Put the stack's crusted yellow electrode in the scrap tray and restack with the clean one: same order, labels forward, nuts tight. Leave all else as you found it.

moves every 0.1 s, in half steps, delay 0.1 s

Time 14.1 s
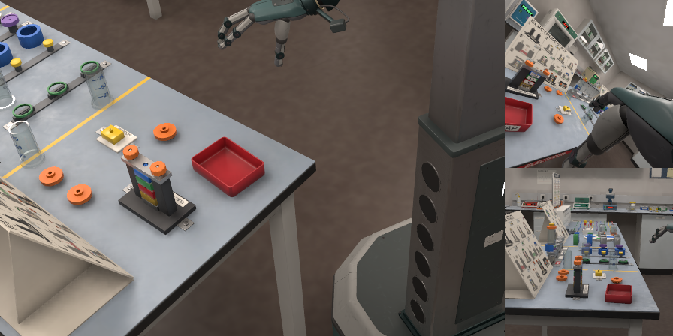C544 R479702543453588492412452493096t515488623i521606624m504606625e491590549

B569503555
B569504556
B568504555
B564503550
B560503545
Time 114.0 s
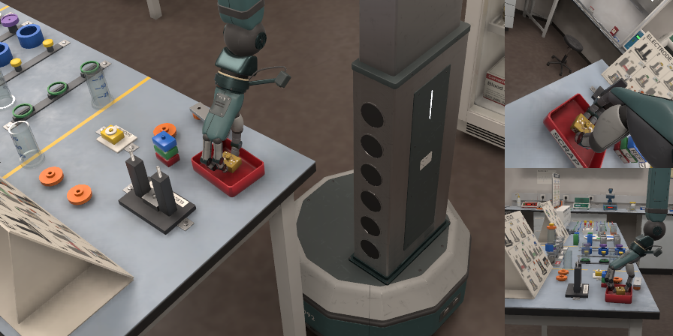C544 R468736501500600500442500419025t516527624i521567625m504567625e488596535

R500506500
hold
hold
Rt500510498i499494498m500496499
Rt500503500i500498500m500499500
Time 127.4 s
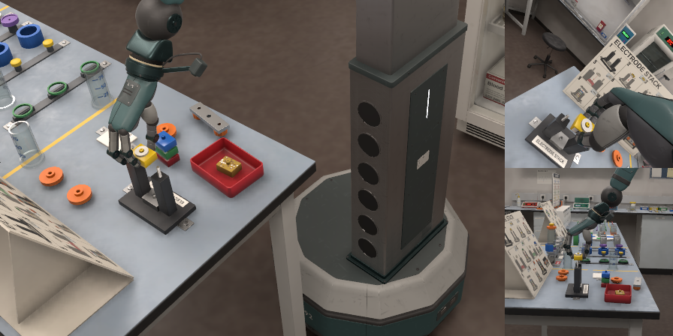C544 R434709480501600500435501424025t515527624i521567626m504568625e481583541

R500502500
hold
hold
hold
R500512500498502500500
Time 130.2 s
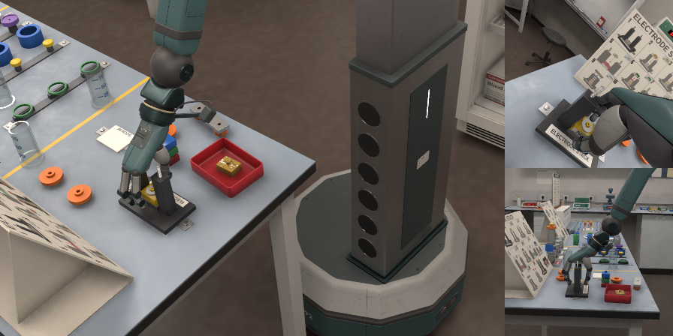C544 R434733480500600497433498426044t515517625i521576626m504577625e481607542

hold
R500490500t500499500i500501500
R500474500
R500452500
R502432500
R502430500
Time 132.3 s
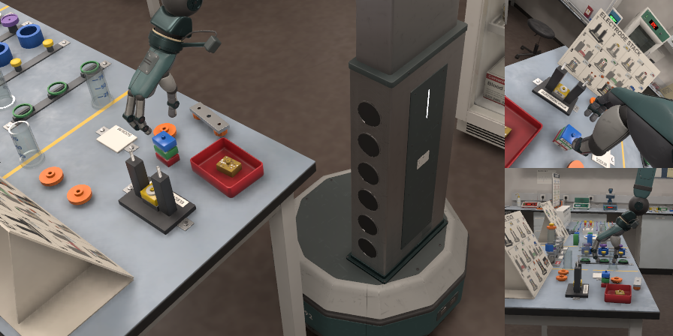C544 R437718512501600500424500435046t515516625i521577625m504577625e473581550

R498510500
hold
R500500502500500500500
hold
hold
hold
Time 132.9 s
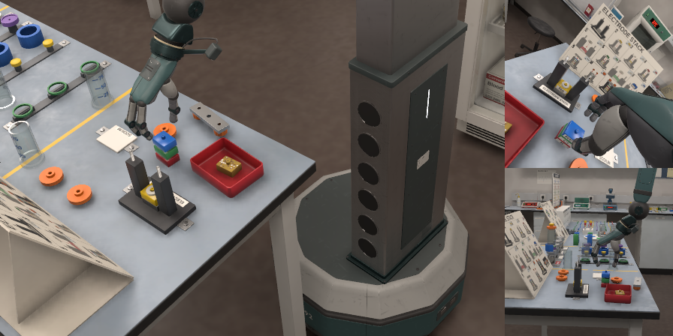C544 R436720512501600500424500435046t515516625i521577625m504577625e473583550

R500518502
R500540502
R500560502
R500568502
R500562502
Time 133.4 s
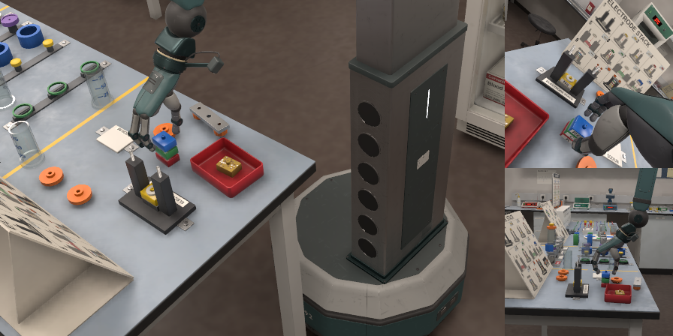C544 R436732513501600500424501435046t515516625i521577625m504577625e472594549

R500546502
R502530502
R502516500
R500506500
hold
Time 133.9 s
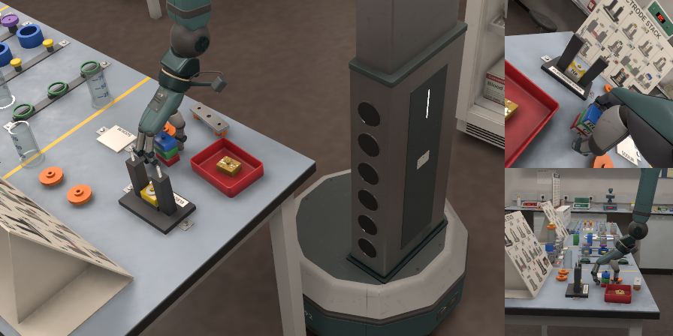C544 R436739513501600500424500435046t515516625i521577625m504577625e472601550

hold
Rt500506500i500495500m500495500
hold
Rt500506500i500495500m500495500
R500500500t500505500i500495500m500495500
Rt500505500i500495500m500495500
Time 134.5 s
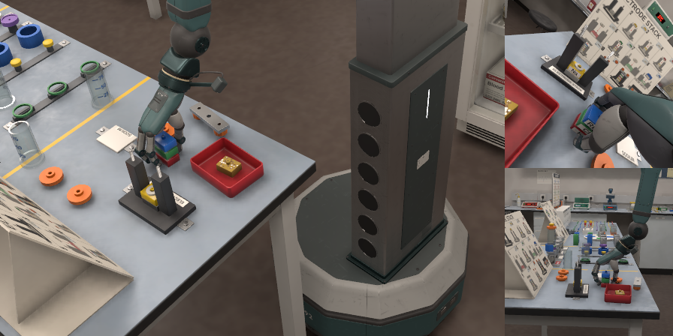C544 R436739513501600500424500435034t515522625i521572625m504571625e472601550

Rt500505500i500495500m500495500
Rt500505500i500495500m500494500
Rt500504499i500499499m500499499
Rt501510497i500496498m500498498
Rt501516496i499492498m500496498
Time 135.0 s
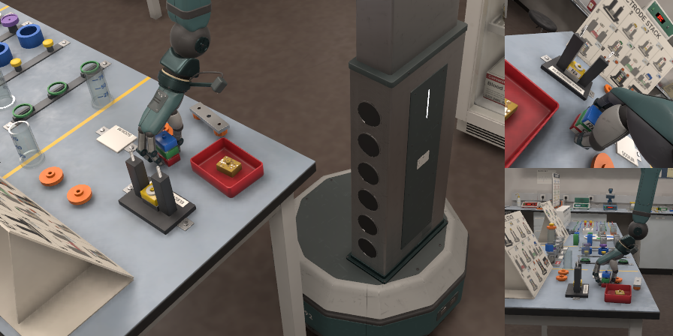C544 R436739513501600500424500435027t515525625i521567625m504567626e472601550

Rt501516495i499490498m501494498
hold
Rt501515496i500490497
hold
hold
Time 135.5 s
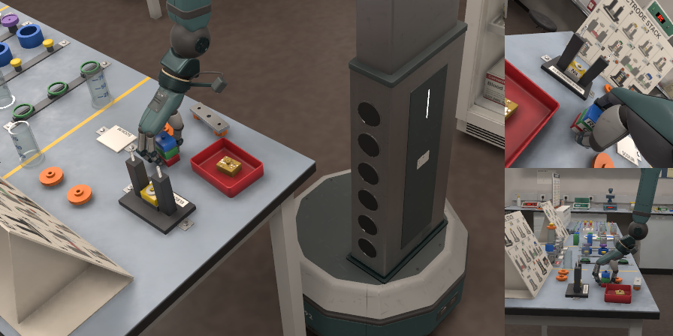C544 R436739513501600500424500435025t516527624i521567625m505568625e472601550

R500480500
R500458500
R500430498
R501410494
R499398486500498500500
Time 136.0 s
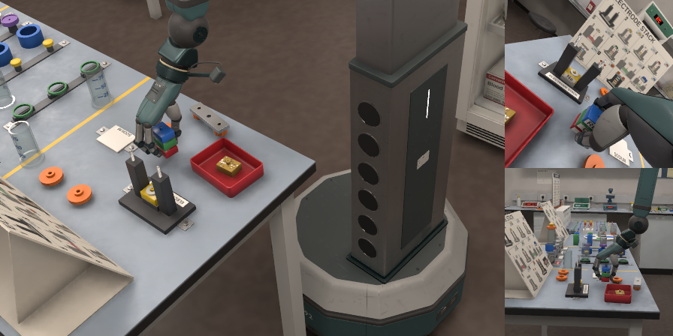C544 R436729513500600499424500435025t515527624i521567625m505567625e472588549

R498396476500496500500
R498404460500494500500
R495416441500492498500
R495444417500490498500
R493474403500488500500
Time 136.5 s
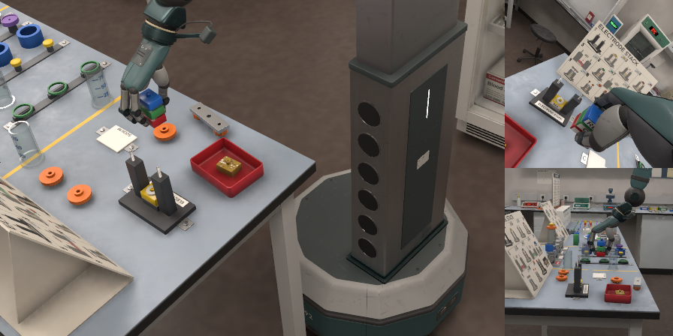C544 R435704502500600499428500431025t515527624i521567625m505567625e478570547

R495502403500488500500
R496516415500490500500
R497526442500492500500
R499528466
R501524486
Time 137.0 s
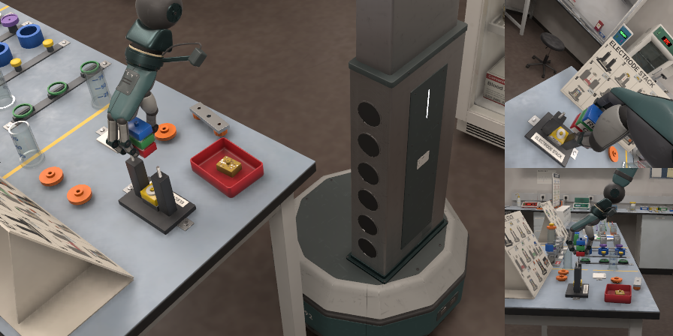C544 R434707481501600500434501425025t515527624i521567625m505567625e481581542

R502516496
hold
hold
hold
hold
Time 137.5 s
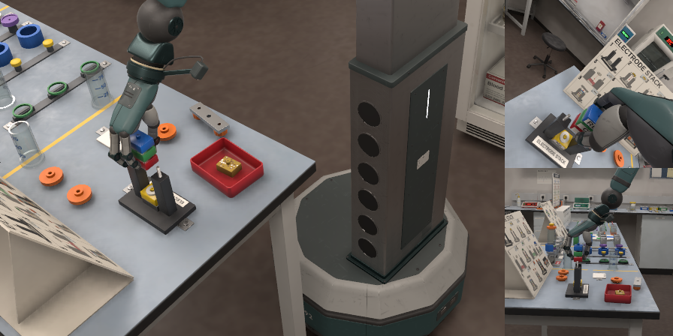C544 R434710480501600500434500425025t515527624i521567625m505567625e481583541

hold
R498514502
R498530502498502500500
R500542502
R500546502
R500548502
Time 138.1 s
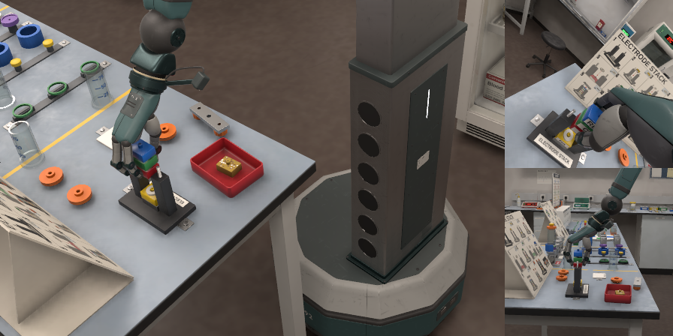C544 R434718481501600499434500425025t515527624i521567625m505567625e481591541

R500546500
R502538500
R502528500
R500520502
R500512502
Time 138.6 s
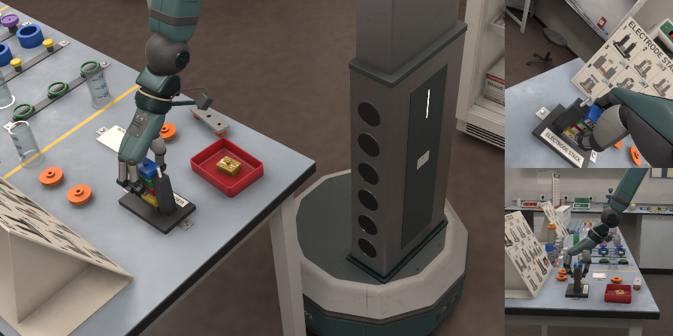C544 R434727480501600499434500425025t515527624i521567625m505567625e481599541

R500506500
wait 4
Rt501509498i500495499m500497499
Rt500501500i500499500m500499500
Rt500498500i500502500m500502500
Rt500496500i500504500m500504500
Rt500493500i500508500m500508500
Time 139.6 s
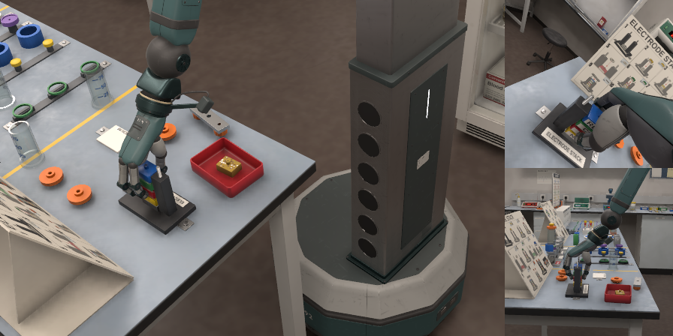C544 R434728480501600499434500425030t515524624i521569625m505570625e481601541

Rt500493500m500506500
Rt500496500i500503500
hold
R500492502
R500474502
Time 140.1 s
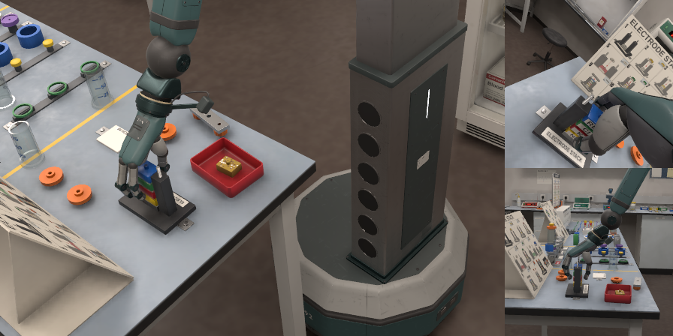C544 R434728481501600499434500425042t515518624i521575625m505575625e481601541

R500454500
R500440500
R502436500
R502440500
R503452508
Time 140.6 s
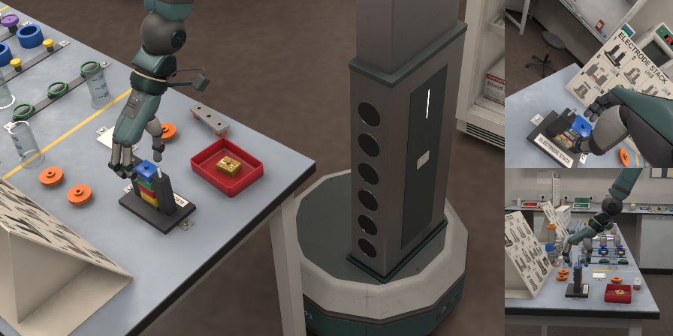C544 R434713481500600499434499425042t515518624i521575625m505575625e481586541

R508462521500502498500
R513470533
R518478546500504498500
R524484562500504498500
R533490579500506500500
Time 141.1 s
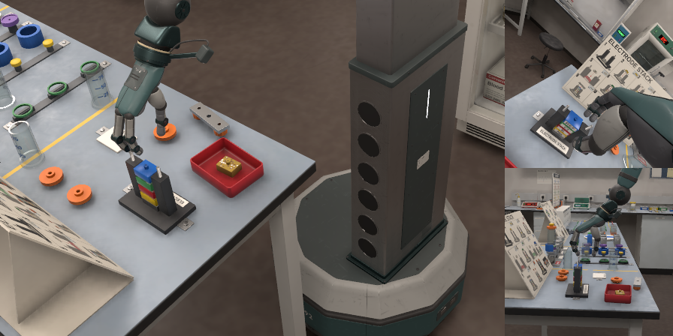C544 R438705491501600499431500427042t515518624i521575625m505575625e480574544

R538494594500508500500
R541498600500508498500
R541504600502510498500
R539512600500510498500
R537522598500510500500
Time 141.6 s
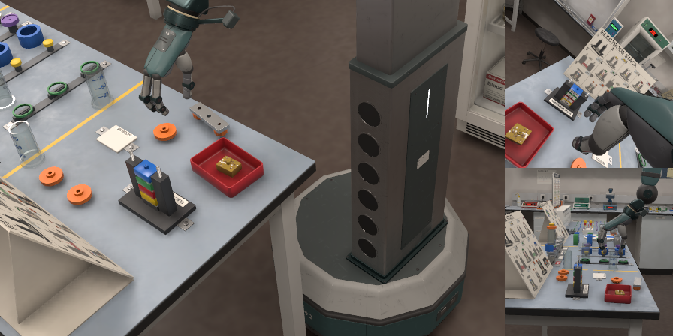C544 R448706516501600498426499433042t515518624i521575625m505576625e478566550

R538534596500510500500
R532548585500510498500
R526562567500510498500
R516564544
R508556523502502500500
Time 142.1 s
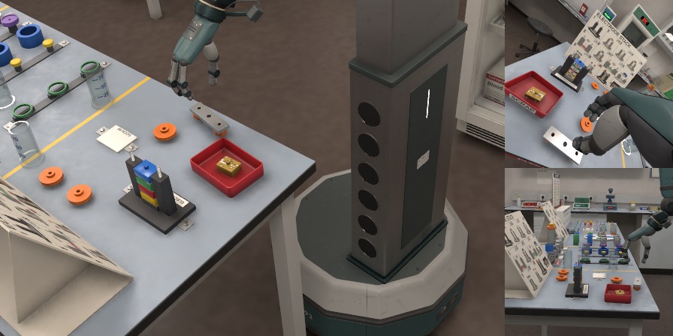C544 R456717535501600498420500440042t515518624i521575625m505575625e472575552

R501540508
R500526504
R500514502
hold
hold
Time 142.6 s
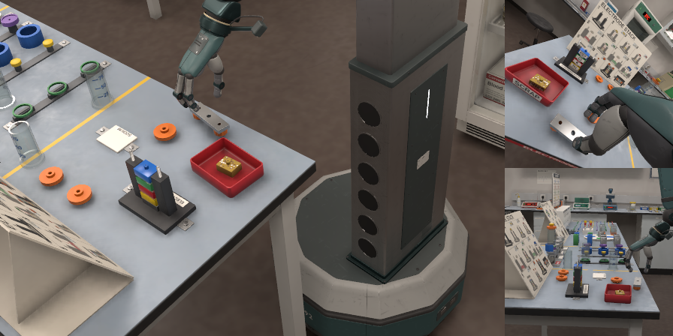C544 R456725537501600498420500440042t515518624i521575625m505576625e470585553

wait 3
R500512500
R500524500498502500500
R500536500
R500540502500500500500
R502534502
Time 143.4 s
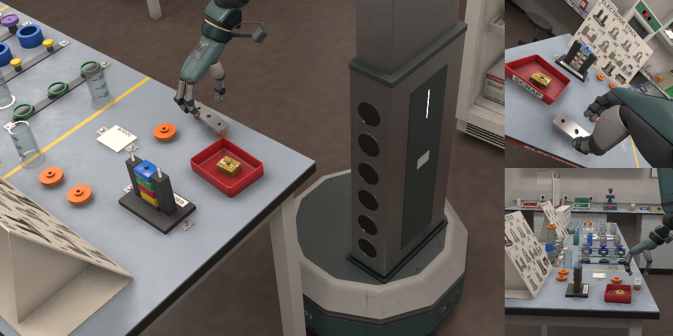C544 R456731536501600498420500440042t515518624i521575625m505576625e470592552

R502526500
R500518500
R500510500
hold
hold
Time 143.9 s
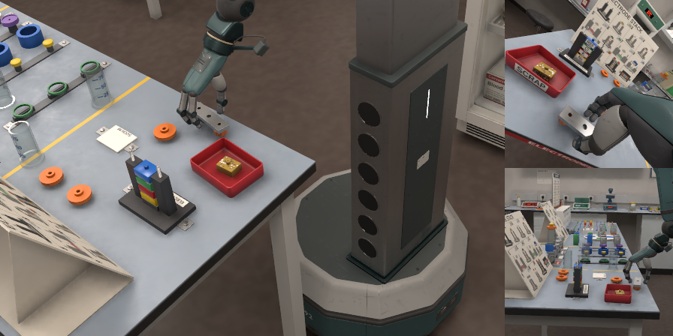C544 R456736536501600498420500440042t515518624i521575625m505576625e470596552

Rt500506500i500495500m500495500
hold
Rt500506500i500495500m500495500
Rt500505500i500495500m500495500
Rt500504500i500495500m500495500
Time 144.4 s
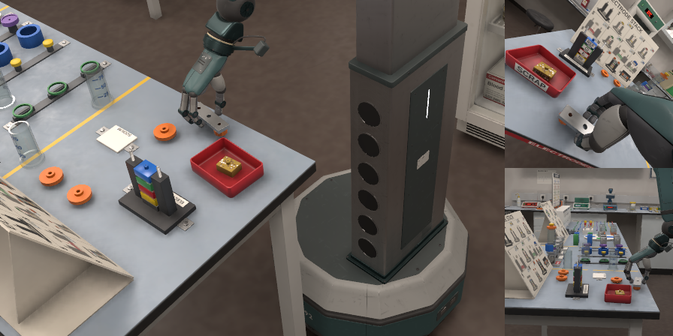C544 R456736536501600498420500440029t515525625i521568625m505569625e470596552

Rt500504500i500495500m500495500
Rt500501500i500499500m499500500
Rt500506498i500498499m500499499
Rt501510497i499496498m500498498
Rt501511497i499494498m500497498
hold
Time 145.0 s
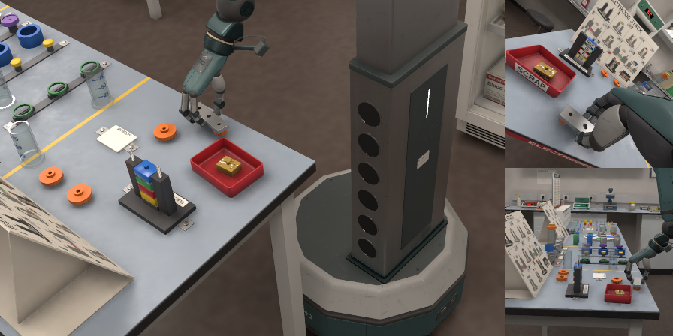C544 R456736536501600498420500440024t515528624i521567625m504567625e470596552

Rt500509498m500496499
hold
hold
R500482500
R500460500
R495434489500498500500
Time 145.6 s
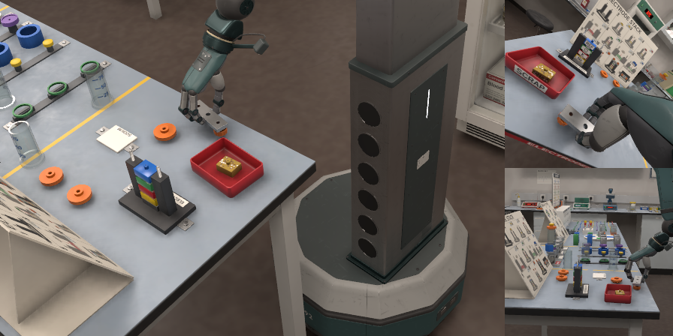C544 R456732536501600498420500440024t515528624i521566625m504567625e470592552

R490416475500496500500
R482414452500494500500
R476424436500492500500
R467440419502490500500
R464454408502488500500
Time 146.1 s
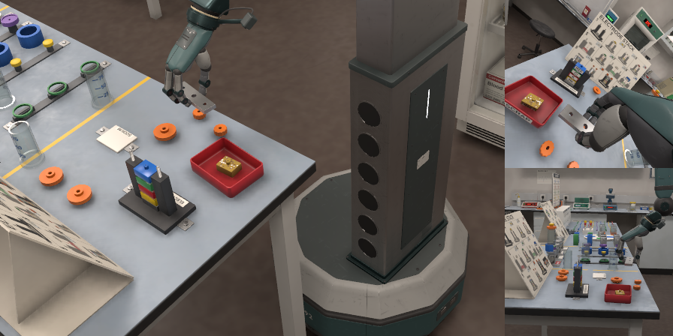C544 R451713523501600498424500435024t515528624i521566625m504567625e475572550

R464466404500488500500
R465474402500490500500
R463482400500490500500
R461486400500490502500
R464492406500492502500
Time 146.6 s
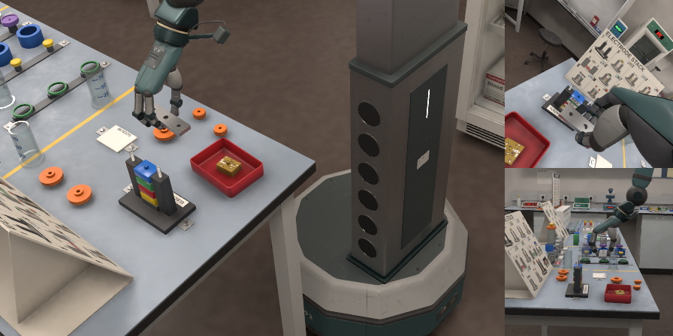C544 R441707497501600500431500428024t515528624i521566625m504567625e480572545

R467496417500494500500
R476498434498496500500
R484498452498496502500
R490498473
R493498485
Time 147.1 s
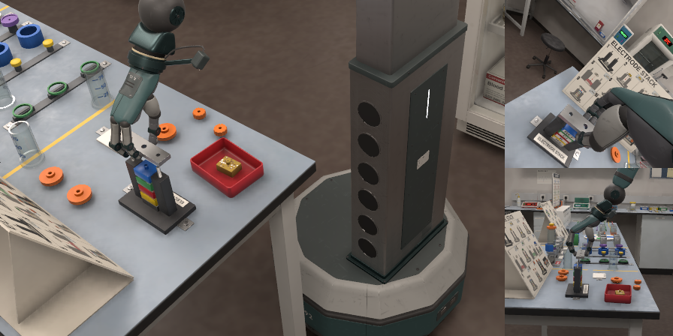C544 R435706481501600500434500425024t515528624i521566625m504567625e481579542

R499500494
hold
hold
hold
hold
R500516500
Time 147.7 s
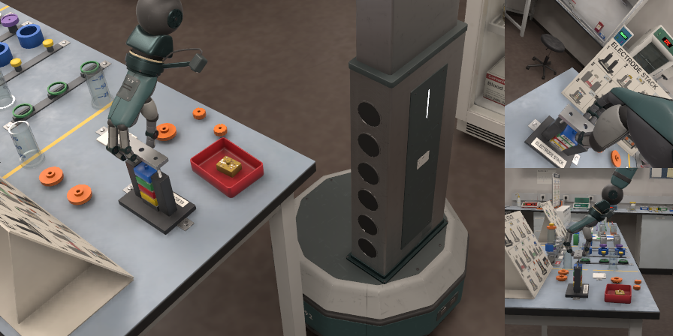C544 R434706480501600499434500425024t515528624i521566625m504567625e481580541

R500532500
R500536500t499509498
R500532500
R500524500
R500514500
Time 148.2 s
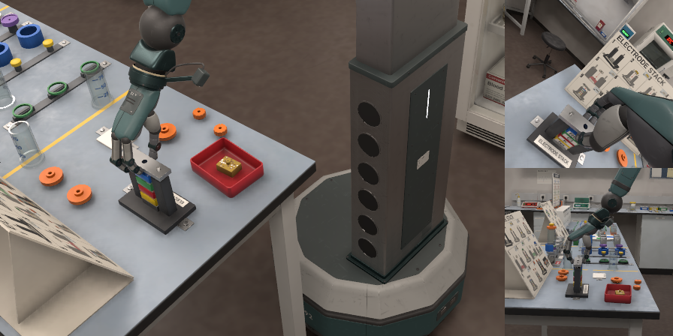C544 R434714480501600499434500425024t514528624i521566625m504567625e481588541

R500506500
hold
hold
R502500500t500507498i500496499m500498499
Rt500502500i500499500m500499500
Rt500499500i500501500m500501500
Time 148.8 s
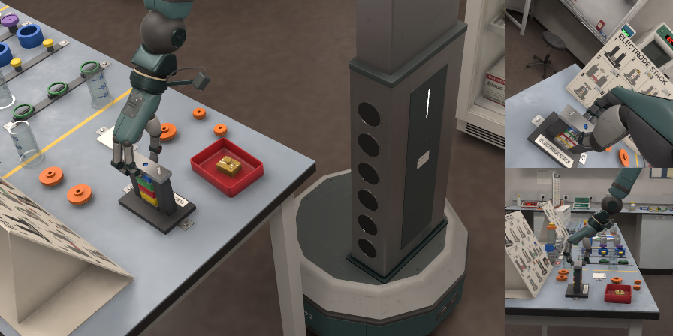C544 R434715480501600499434500425025t514527624i521566625m504567625e481588541

Rt500497500i500503500m500503500
Rt500495500i500505500m500505500
Rt500492500i500508500m500507500
Rt501494500i500506500
hold
hold
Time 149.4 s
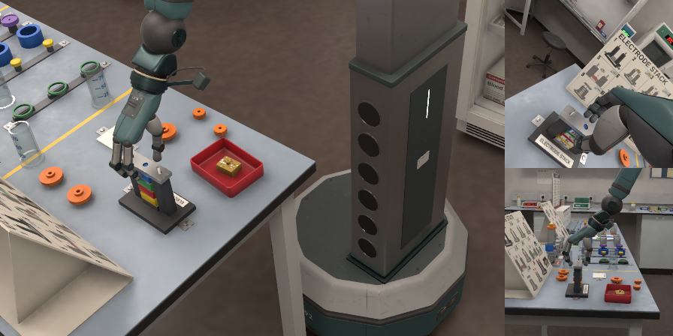C544 R434715480501600499434500425041t515519624i521575625m504575625e481588541

hold
R500498500
R500484500
R500470502
R502460504
R505460509500502498500
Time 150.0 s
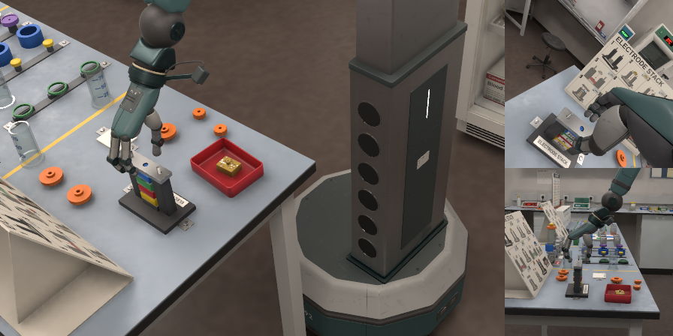C544 R434711480501600499434500425042t515518624i521575625m504575625e481585541

R514470521
R521482536
R528490549
R533494559500502500500
R542496572
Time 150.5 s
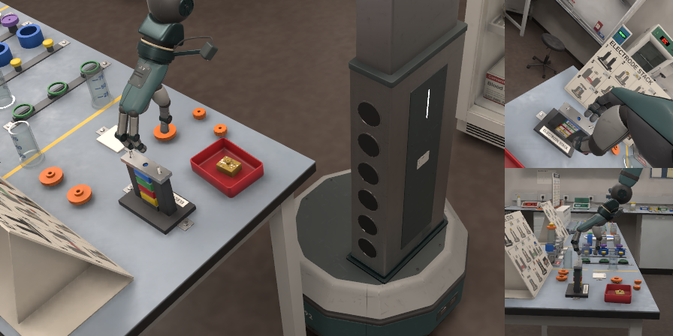C544 R440705491501600499433500426042t515518624i521575625m504575625e481573543

R549496583502502500500
R552500589502504500500
R552504591
R550514589502504500500
R550526587502504500500
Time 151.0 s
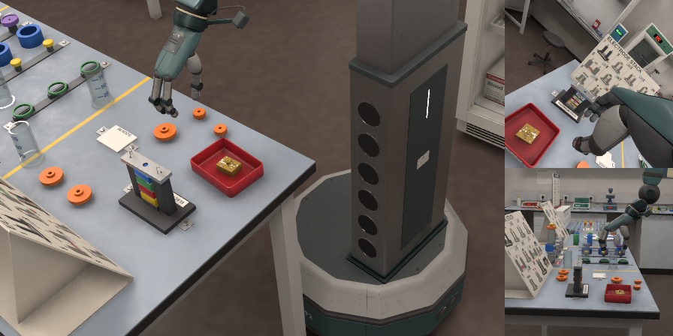C544 R453705513500600499430499428042t515518624i521575625m504575625e480566547

R545546578502504500500
R538564568502504500500
R528576549500504500500
R517576530
R507562513
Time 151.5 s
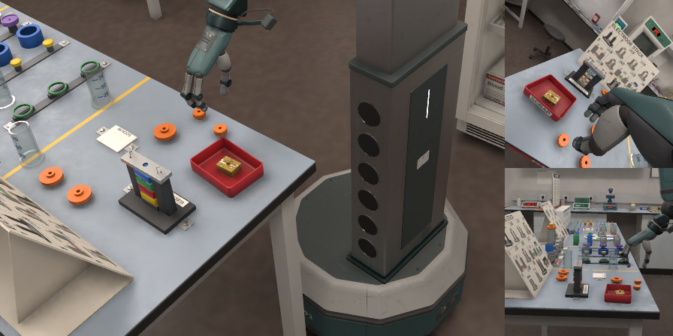C544 R462722529500600500428500431042t515518624i521575625m504575625e476582547

R502546504
R500528502
R500516502
hold
R500502500
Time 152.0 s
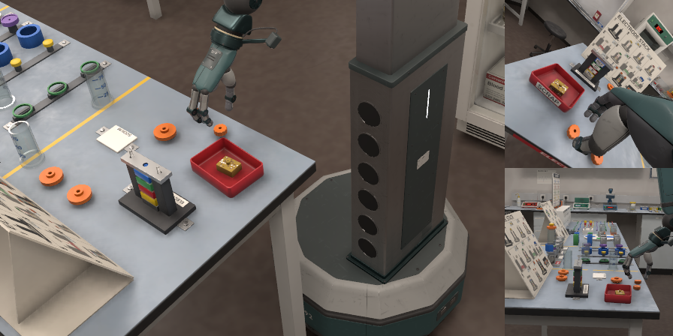C544 R463729529500600500428500431042t515518624i521575625m504575625e475589546

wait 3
Rt500497501i500505502m500496498
Rt500488502i498515502m501481487
Rt500478501i496523500m501473471
Rt500475498i495523497m502476457
Rt500482497m501488469
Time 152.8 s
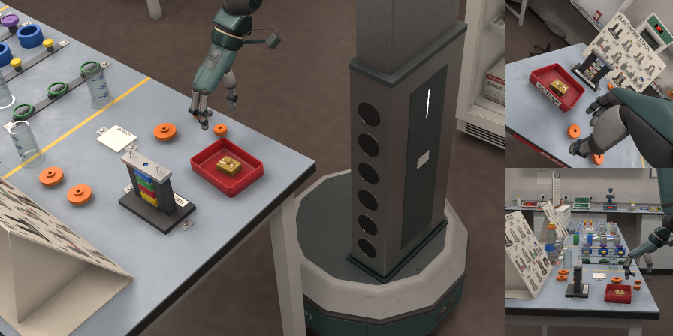C544 R463729529500600500428500431053t515506626i519591627m505555610e475589546

hold
Rm500499494
Rm500500495
Rt500510501i500495501
R500502500t500516501i500489501
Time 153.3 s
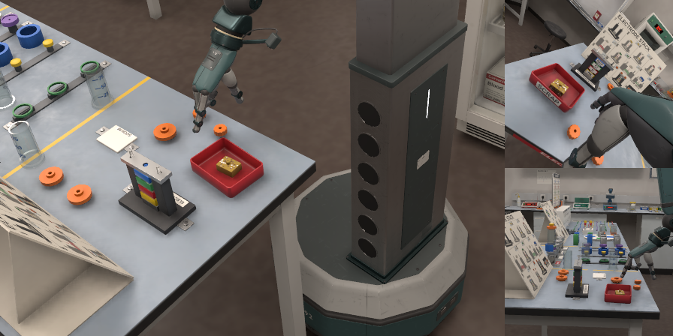C544 R463729529500600500428500431071t515488623i515605624m506544575e475589546

R500506500t500515501i500486501
R500508500t500512500i500487500
R500508500t500513500i500487500
R498510500t500513500i500488500
R498514500t500506500
